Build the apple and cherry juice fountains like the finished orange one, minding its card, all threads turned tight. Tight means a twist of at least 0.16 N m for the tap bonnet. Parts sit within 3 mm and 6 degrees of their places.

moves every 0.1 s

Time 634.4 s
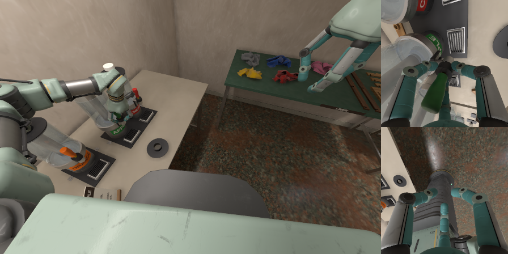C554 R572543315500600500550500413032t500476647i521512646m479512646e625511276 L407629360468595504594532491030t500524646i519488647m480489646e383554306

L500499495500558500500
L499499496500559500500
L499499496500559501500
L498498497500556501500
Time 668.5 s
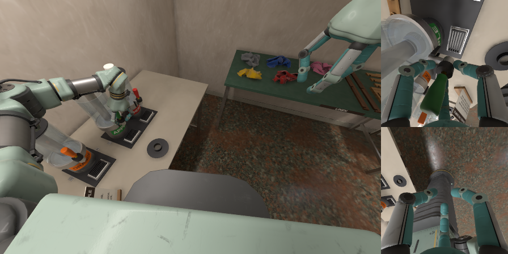C554 R572543315500600500550500413032t500476647i521512646m479512646e625511277 L407630359470595489589532531039t500527647i524486647m477486647e386556309

L500499499501501501500t500495500i496503500m505503500
L500499499t500501500i495503500m505503500
Li495503500m505503500
L499499499500504500500t500497499i497502499m503502499
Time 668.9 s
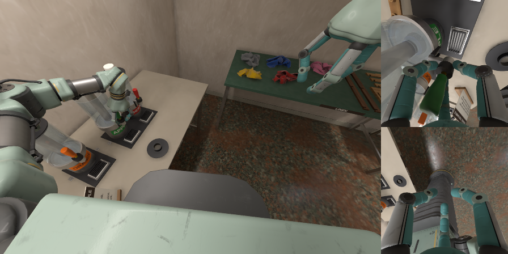C554 R572543315500600500550500413032t500476647i521512646m479512646e625511277 L407630359469594490589533531033t500527647i520489647m480489648e386556309

L500499498500519500500t500490497i492504496m509505495
L500499497500537500500t500486495i486508492m515508491
L500499496500550500500t500486494i484509491m518509490
L499499496499556500500t500487495i485510492m518509491
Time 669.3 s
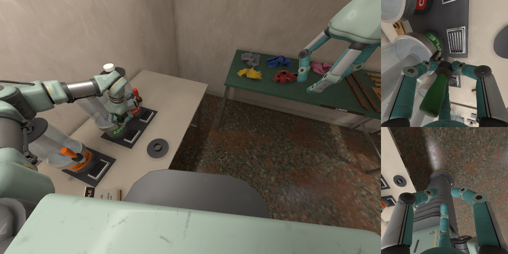C554 R572543315500600500550500413032t500476647i521512646m479512646e625511277 L407630359467594501594533499030t500525646i519489646m481490646e383555306

L499499496499558500500
L499498496500559500500m517508492
L498499496500559500500
L498498496500556501500
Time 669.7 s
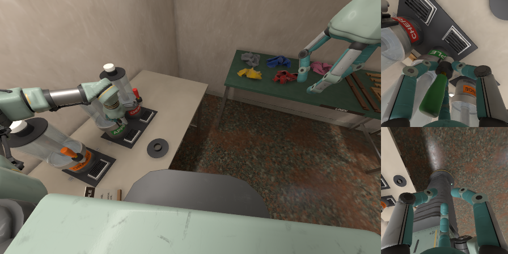C554 R572543315500600500550500413032t500476647i521512646m479512646e625511277 L407630359477595523567532433030t500525646i519489646m482489646e375553297

L499498497500540501500
L499498497
hold
L500498498500501500500
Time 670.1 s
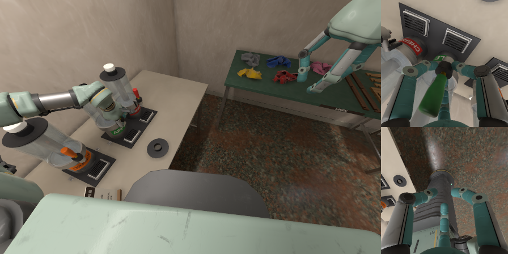C554 R573543315500600500550500413032t500476647i521512646m479512646e625511277 L407630359484594528546533418030t500524646i520489646m482489646e372553292

Li484508492
hold
Lt500494498i491505496m508505496
L500498498500498500500t500501500i500501500m500501500
L500498498500488500500t500502500i501500500m499499500
L501498499500470500500t500503500i502499500m498499500
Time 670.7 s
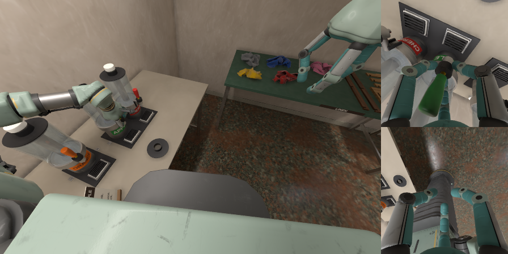C554 R572543315500600500550500413032t500476647i521512646m479512646e625511277 L407630359483595528549533419033t500526646i522488647m481488647e372553292

L502499500500454500500t500503500i502498500m497498500
L503499502500445500500i501498499m497498500
L502499502501442501500t500501500
L502498502501441501500i502499500m496499500
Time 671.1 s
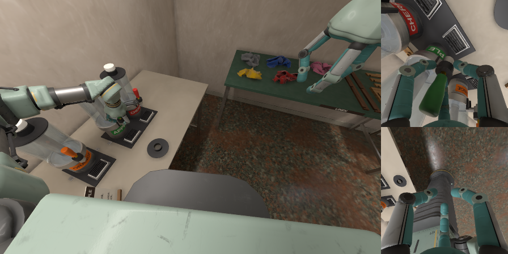C554 R573543315500600500550500413032t500476647i521512646m479512646e625511277 L407630359471595514585532459039t500529646i524486646m478486647e378554301

L501498501500441501500
L501498501500441500500
L500498501500452500500
L500499500501470500500
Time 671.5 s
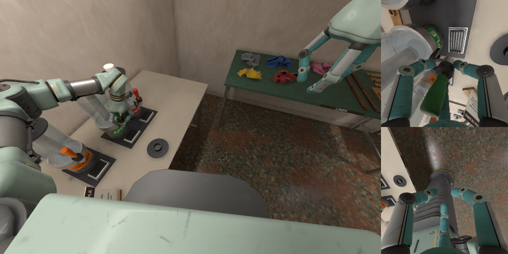C554 R572543315500600500550500413032t500476647i521512646m479512646e625511277 L407630359468594492592533522042t500529646i525486647m475486647e385556308

L500499499t500501500
hold
hold
hold
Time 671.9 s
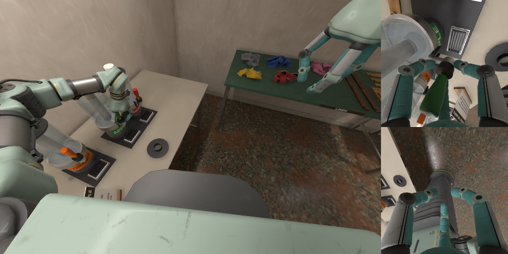C554 R572543315500600500550500413032t500476647i521512646m479512646e625511277 L407630359469594489589533532043t500530646i525486647m475485647e386556309

L501498499500501500500t500497500i496502500m504502500
L501498499499502500500t500496500i495503500m505503500
Lt500496501
L500498499500502500500t500496500i495503500m505503500
